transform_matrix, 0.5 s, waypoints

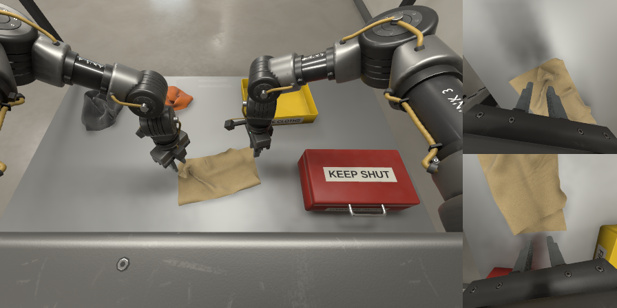R 479 -79 101, -6 -1 -100, 97 25 -7, 28. L 423 174 102, -8 -2 -100, 83 -55 -5, 28. Base. Head 0 61. Camera 116 0 725, 48 0 -88, 0 -100 0
right matrix: -0.250 0.966 -0.064 0.479 0.968 0.250 -0.013 -0.079 0.003 -0.065 -0.998 0.101; gripper: 0.028
left matrix: 0.547 0.834 -0.076 0.423 0.835 -0.550 -0.023 0.174 -0.061 -0.051 -0.997 0.102; gripper: 0.028
base: 0.000 0.000 0.000
head: 0.001 1.065

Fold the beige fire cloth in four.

right matrix: -0.366 0.929 0.053 0.403 0.931 0.365 0.021 -0.079 0.000 0.057 -0.998 0.068; gripper: 0.032
left matrix: -0.020 0.999 0.028 0.341 1.000 0.020 0.001 0.174 0.001 0.028 -1.000 0.067; gripper: 0.032
